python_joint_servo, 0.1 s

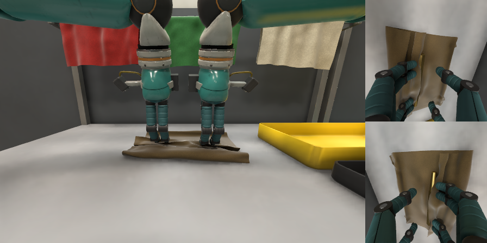R joints 109 51 -76 116 -107 86 90, 493 -57 42, 34 0 -94, -94 0 -34, 38, tips 0 -28 146, 12 27 146, -12 27 147. L joints 110 50 -77 113 -106 84 89, 502 49 44, 34 -1 -94, 94 -1 34, 38, tips 0 28 145, 12 -26 147, -12 -27 146. Torso joints 412. Base. Head 0 13. Camera 193 0 134, 98 0 -22, 0 -100 0
right.servo_j([1.901, 0.887, -1.334, 2.019, -1.860, 1.493, 1.573])
right.gripper.move(0.038)
right.move_thumb(0.000, -0.028, 0.146)
right.move_index(0.012, 0.027, 0.146)
right.move_middle(-0.012, 0.027, 0.147)
left.servo_j([1.923, 0.870, -1.350, 1.980, -1.852, 1.472, 1.550])
left.gripper.move(0.038)
left.move_thumb(0.000, 0.028, 0.145)
left.move_index(0.012, -0.026, 0.147)
left.move_middle(-0.012, -0.027, 0.146)
torso.move(0.412)
base.move(0.000, 0.000, 0.000)
head.move(0.001, 0.219)

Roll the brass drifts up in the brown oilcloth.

right.servo_j([1.912, 0.895, -1.317, 1.972, -1.819, 1.495, 1.516])
right.gripper.move(0.030)
right.move_thumb(0.000, -0.025, 0.145)
right.move_index(0.012, 0.025, 0.145)
right.move_middle(-0.012, 0.024, 0.146)
left.servo_j([1.932, 0.877, -1.335, 1.939, -1.813, 1.476, 1.500])
left.gripper.move(0.031)
left.move_thumb(0.000, 0.026, 0.145)
left.move_index(0.012, -0.023, 0.147)
left.move_middle(-0.012, -0.025, 0.146)
head.move(0.001, 0.221)
